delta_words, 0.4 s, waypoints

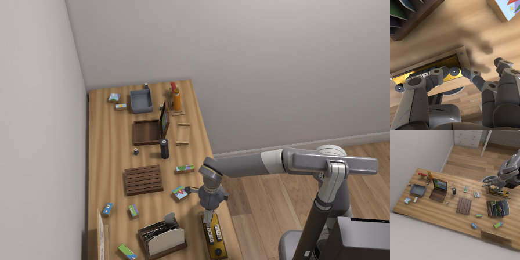R 73 1383 912, 0 100 0, 22 0 97, 27, tips 0 -26 176, 30 96 176, 0 24 178, -30 107 171. Base. Camera 1433, 1 71 71, 100 -1 0

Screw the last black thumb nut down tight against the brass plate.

R left 1 down 1 tipaway 0 open 86t500443495i500525484m500539500r500517487 B500500499
